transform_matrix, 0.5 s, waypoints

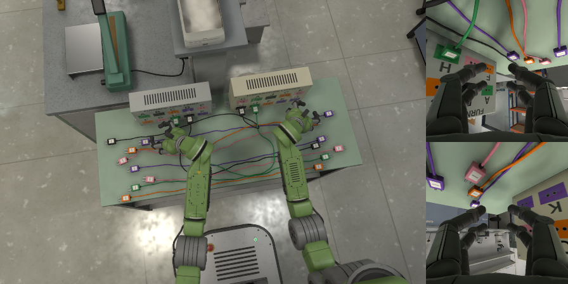R 614 -323 931, 46 -57 -68, 78 63 0, 36, tips 18 -26 146, 18 26 146, -18 26 146, -18 -26 147. L 617 230 931, 49 54 -68, -74 67 0, 36, tips 19 26 146, 18 -26 146, -18 -26 146, -18 26 146. Base. Camera 280 91 2014, 25 -4 -97, -17 -99 0
right matrix: -0.427 0.779 0.459 0.614 0.535 0.627 -0.566 -0.323 -0.729 0.004 -0.685 0.931; gripper: 0.036; thumb: 0.018 -0.026 0.146; index: 0.018 0.026 0.146; middle: -0.018 0.026 0.146; ring: -0.018 -0.026 0.147
left matrix: -0.457 -0.741 0.492 0.617 -0.508 0.672 0.539 0.230 -0.730 -0.004 -0.683 0.931; gripper: 0.036; thumb: 0.019 0.026 0.146; index: 0.018 -0.026 0.146; middle: -0.018 -0.026 0.146; ring: -0.018 0.026 0.146
base: 0.000 0.000 0.000

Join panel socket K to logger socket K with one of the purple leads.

right matrix: -0.068 0.995 0.070 0.615 0.682 0.098 -0.725 -0.428 -0.729 -0.002 -0.685 0.920; gripper: 0.037; index: 0.018 0.026 0.147; middle: -0.018 0.027 0.146; ring: -0.018 -0.027 0.146
left matrix: -0.157 -0.973 0.170 0.619 -0.665 0.232 0.710 0.284 -0.730 -0.002 -0.684 0.920; index: 0.018 -0.026 0.147; middle: -0.018 -0.025 0.146
